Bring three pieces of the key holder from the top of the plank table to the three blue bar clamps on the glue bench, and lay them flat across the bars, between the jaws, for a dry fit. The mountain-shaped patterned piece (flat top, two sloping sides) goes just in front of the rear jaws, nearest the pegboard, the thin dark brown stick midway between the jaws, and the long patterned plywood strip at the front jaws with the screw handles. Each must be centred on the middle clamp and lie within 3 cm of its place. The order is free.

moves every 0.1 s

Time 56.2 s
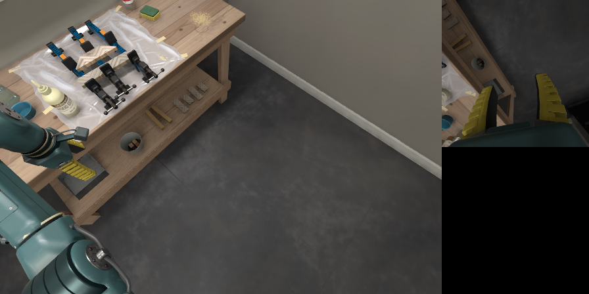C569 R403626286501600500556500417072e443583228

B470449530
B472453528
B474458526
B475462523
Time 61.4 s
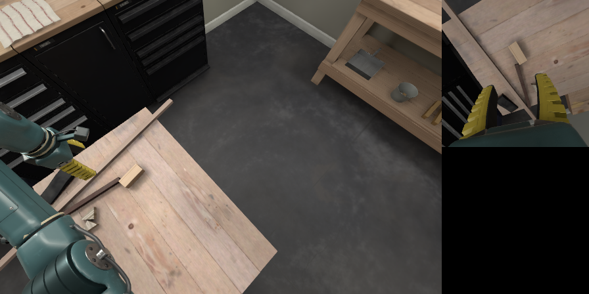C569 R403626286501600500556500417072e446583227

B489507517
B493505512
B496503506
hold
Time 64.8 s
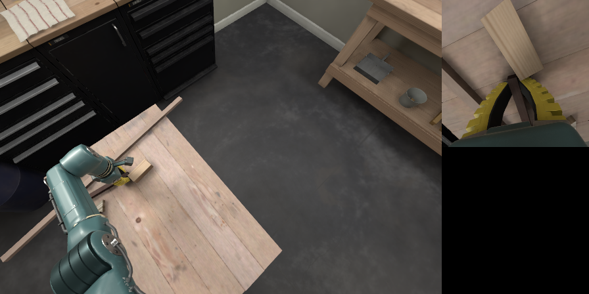C569 R404681286500600500555500417016e443595228

hold
hold
hold
R501500499
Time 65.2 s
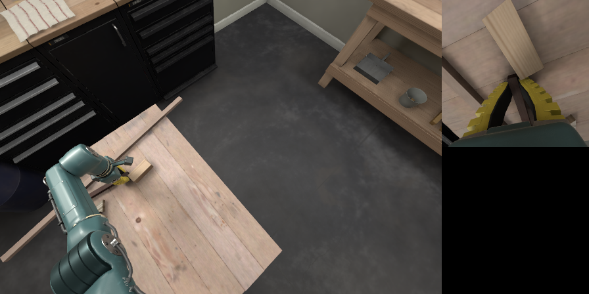C569 R403680286500600501555501417013e443595228

R501493499
R500484499500497500500
R499477501500484500500
R500475500500470500500
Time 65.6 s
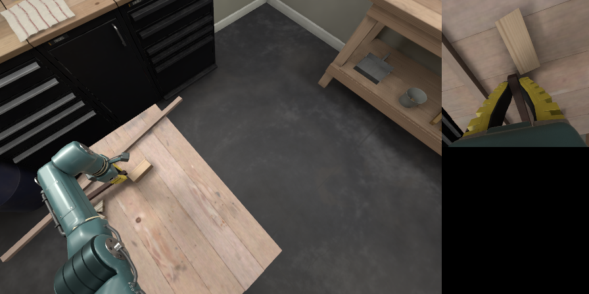C569 R404673286500600501568501426012e444596227

R500475500499460500500
R501476500499454500500
R502476502500451500500
R504477501500451499500
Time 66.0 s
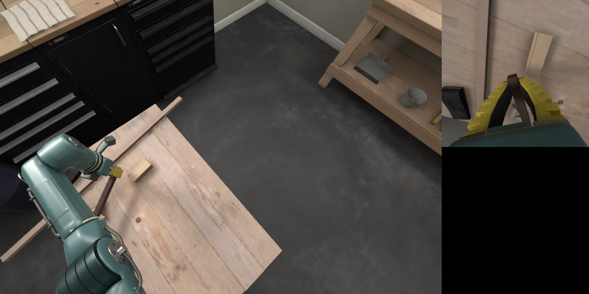C569 R404663286499600501599501485012e447595225

R504478501500451499500
R504477503499451500500
R506477503499451500500
R506477503500451500500
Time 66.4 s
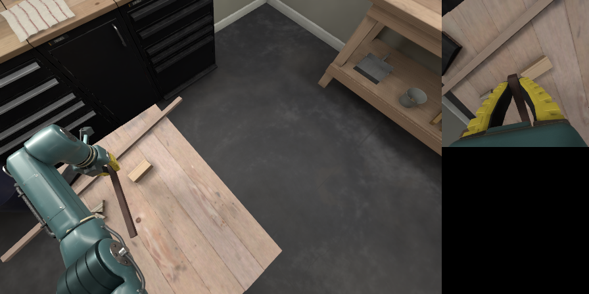C569 R406653288499600500584501555012e448593225

R507478502500451499500
R507478503500451499500
R506476504500451500500
R506478503499451499500
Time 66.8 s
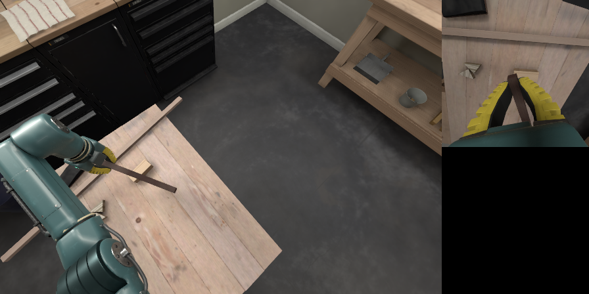C569 R409643289499600500527500596012e449591225

R506478503499451499500
R506477503500451500500
R507477503500451500500
R506478503500452499500
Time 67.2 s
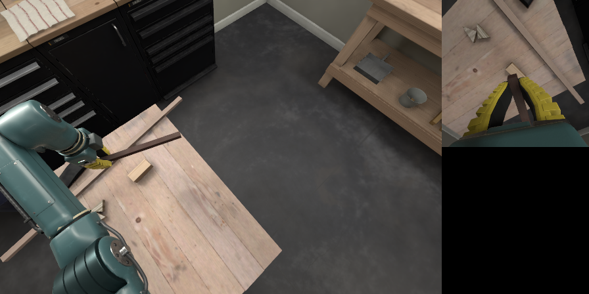C569 R412634290500600500456500590012e450589227

R505479503500454499500
R505481502500460500500
R504489501500476500500
R501496500500491499500
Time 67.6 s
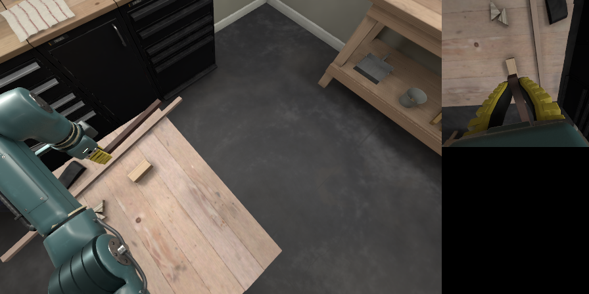C569 R414627291500600500420500561012e450586228

R500500500
hold
hold
Re502496498
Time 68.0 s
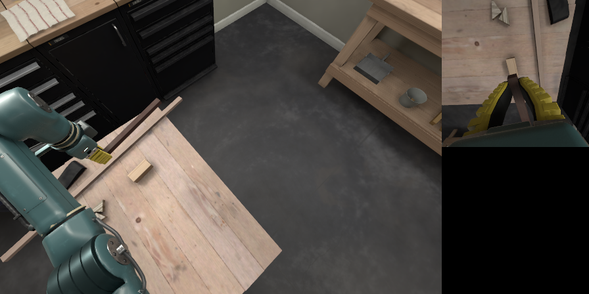C569 R414627291501600500420500560012e450586228

hold
hold
B501499499
B503498496
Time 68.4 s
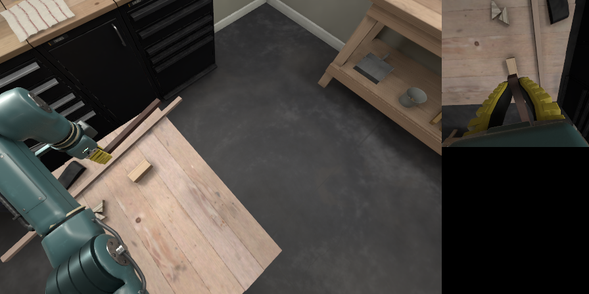C569 R414627291501600500420500560012e450585227

B507495491
B511492485
B515489480
B519486476
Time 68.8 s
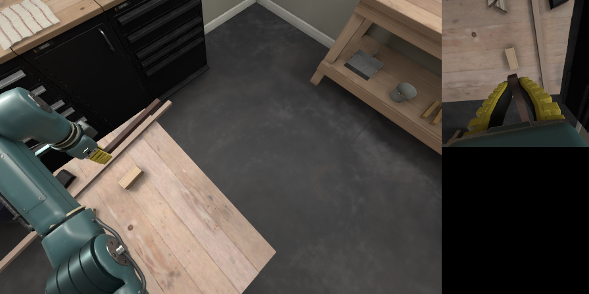C569 R414627291500600500420500560012e449585226

B524484472
B528482467
B532480462
R501500500500500500500 B536478458
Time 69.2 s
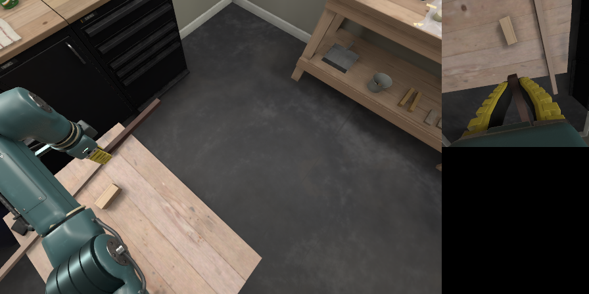C569 R414627291500600500420500560012e448585225

B541477455
B546477452
B551477449
R500500500 B555477445
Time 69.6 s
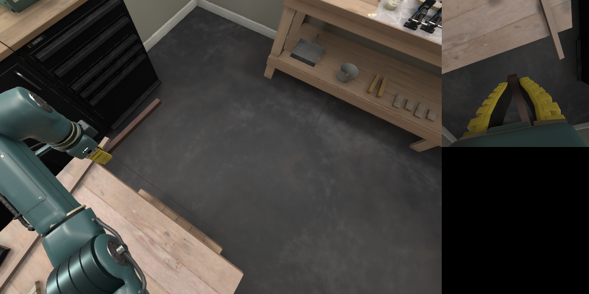C569 R414627291500600500420500560012e448585224

B559477442
B563479440
B567481439
B570483438
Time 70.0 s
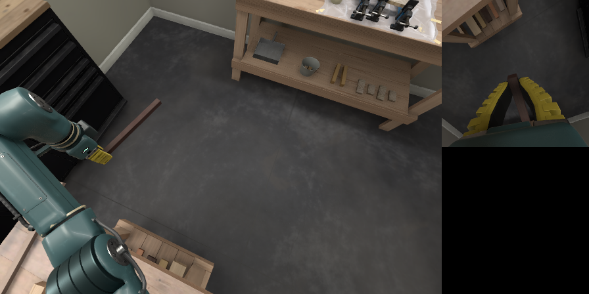C569 R413627291500600500420500560012e448585223

B573487436
B574490435
B575493435
B575497435
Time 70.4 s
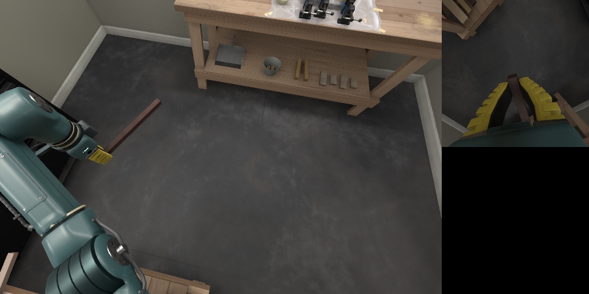C569 R414628291500600500420500560012e449585223

B575501435
B573504436
B571507437
B568510439
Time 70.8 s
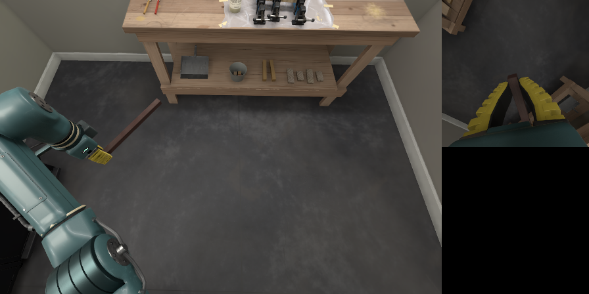C569 R414627291500600500420500560012e449585223

B565513441
B561515443
B557517446
B552518449
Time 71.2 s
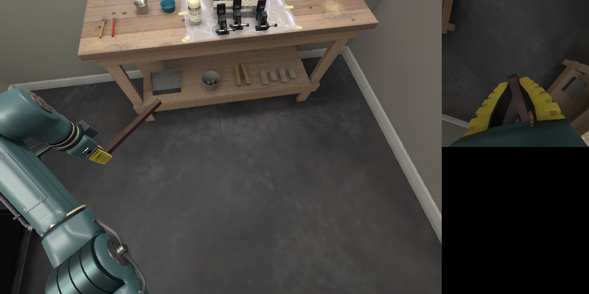C569 R414627291500600500420500560012e450585224

B547519452
B542518455
B538517459
B533517464
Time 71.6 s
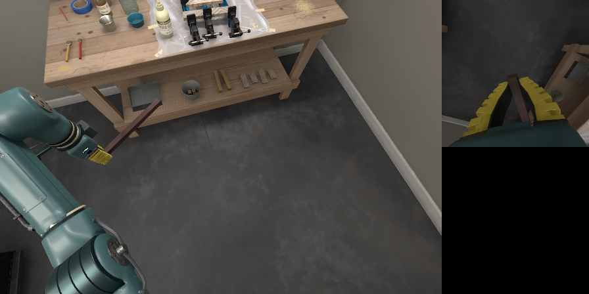C569 R414627291500600500420500560012e450585225

B528516468
B524514472
B519512476
B515510482
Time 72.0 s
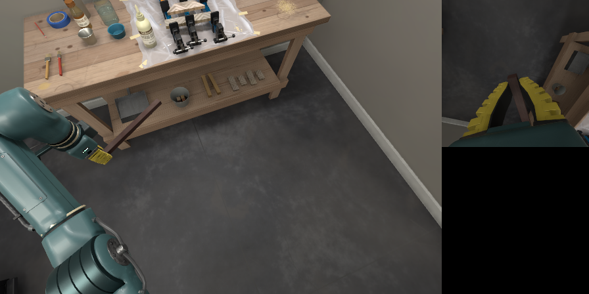C569 R414627291500600500420500560012e450585226

B511507487
B507504491
hold
B502502498
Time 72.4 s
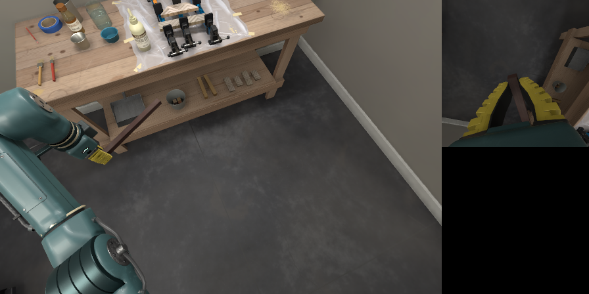C569 R414627291500600500420500560012e450585228

B505505497
B511508494
B516511491
B521515489
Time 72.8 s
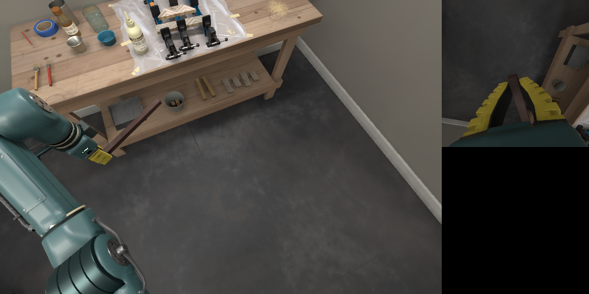C569 R414627291500600500420500560012e450585228

B525518486
B529522484
B532525481
B536529479
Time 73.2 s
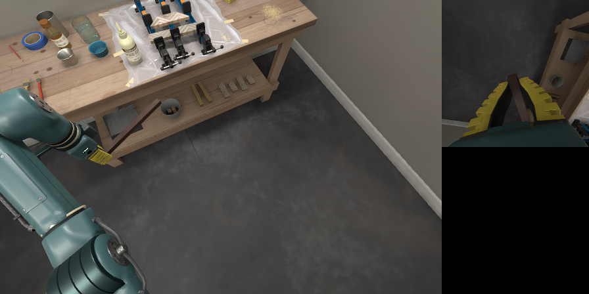C569 R414627291500600500420500560012e451585225

B540532477
B543535476
B544539474
B546543472
